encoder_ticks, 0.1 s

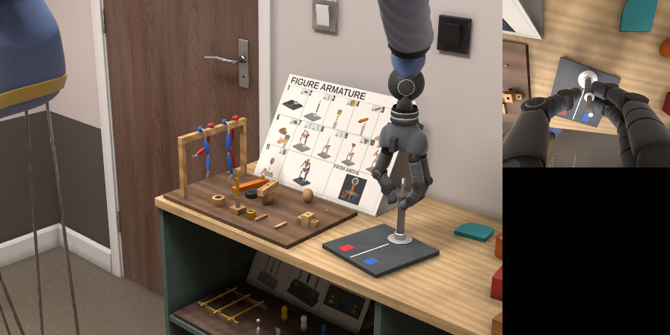R joints 81 55 -112 81 -60 -1 -151, 765 -546 118, 1 0 -100, -5 -100 0, 15, tips 0 -20 176, 15 18 178, -15 18 178. Torso joints 921. Base. Camera -769 -1289 825, 75 56 -35, 60 -80 -1
2966,2673,774,2965,1369,2033,332,15,0,-20,176,15,18,178,-15,18,178,921,0,0,2048

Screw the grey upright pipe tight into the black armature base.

2977,2671,756,2967,1377,2039,337,16,0,-20,177,15,18,178,-15,18,178,920,0,0,2048
